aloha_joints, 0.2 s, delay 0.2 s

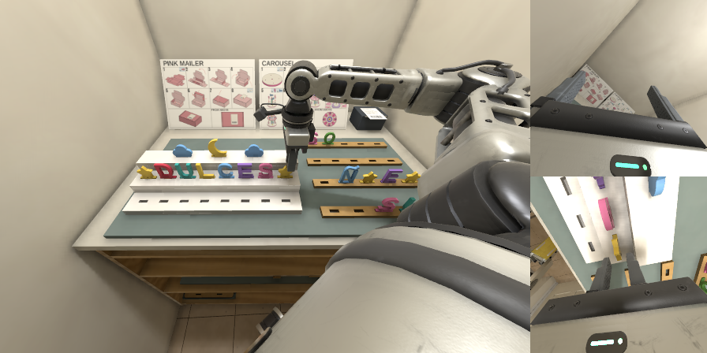R joints 101 79 -98 119 93 -91 -12, 362 -341 121, 0 0 -100, 79 -61 0, 28. L joints 142 22 -63 56 89 -73 53, 458 84 763, 83 -54 -14, -38 -74 56, 110. Torso joints 379. Base. Head -38 44. Camera 105 -50 436, 57 -44 -69, -62 -79 0
[2.477, 0.382, -1.101, 0.976, 1.562, -1.270, 0.918, 1.00, 1.758, 1.375, -1.716, 2.070, 1.622, -1.584, -0.218, 0.25, 0.379, 0.000, 0.000, 0.000, -0.664, 0.767]

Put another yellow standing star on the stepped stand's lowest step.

[2.477, 0.382, -1.101, 0.976, 1.562, -1.270, 0.918, 1.00, 1.798, 1.733, -1.623, 2.091, 1.645, -1.702, -0.544, 0.25, 0.378, 0.000, 0.000, 0.000, -0.663, 0.767]
